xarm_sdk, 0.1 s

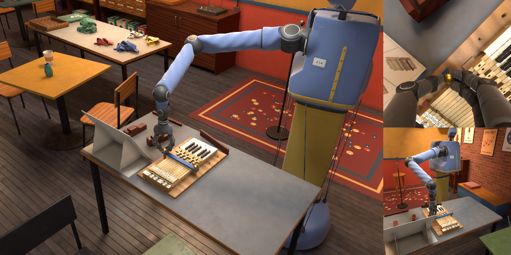R 638 -756 96, 0 0 -100, -47 88 0, 13, tips 0 -18 176, 15 18 178, -15 17 177. Base. Camera 1999 87 1293, -75 -37 -55, -45 89 2
arm.set_servo_cartesian([638.2, -756.2, 95.7, 180.0, 0.3, -151.7])
arm.set_gripper_position(74)
arm.move_thumb(0.0, -18.2, 176.0)
arm.move_index(15.2, 18.2, 177.5)
arm.move_middle(-15.2, 16.7, 177.3)
base.move(0.0, 0.0, 0.0)

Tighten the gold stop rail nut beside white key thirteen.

arm.set_servo_cartesian([636.3, -756.7, 95.7, 179.9, 0.2, -174.9])
arm.set_gripper_position(1)
arm.move_thumb(0.0, 8.3, 163.0)
arm.move_index(15.2, -1.7, 169.5)
arm.move_middle(-15.2, -2.4, 169.1)
base.move(-0.1, -0.1, 0.0)
